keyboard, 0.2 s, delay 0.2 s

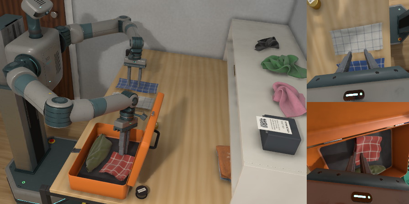R -78 1017 1035, -6 94 -34, -52 -32 -79, 16. L -58 976 1582, -3 99 -17, -98 0 18, 50. Base. Camera 1068, 4 57 82, 100 -6 0

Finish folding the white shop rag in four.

R> a3 r18 w4 i2 e4 l1
